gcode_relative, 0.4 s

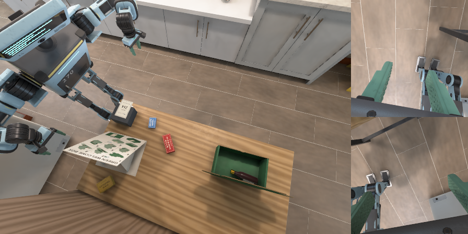R 326 -405 953, 0 0 -100, 0 -100 0, 109. L 389 306 974, 0 -1 -100, -1 -100 1, 50. Base. Camera 1027 -206 1771, -23 27 -94, 87 49 -7

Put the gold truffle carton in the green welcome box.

M100 (base) -3.2 -34.8 1.1
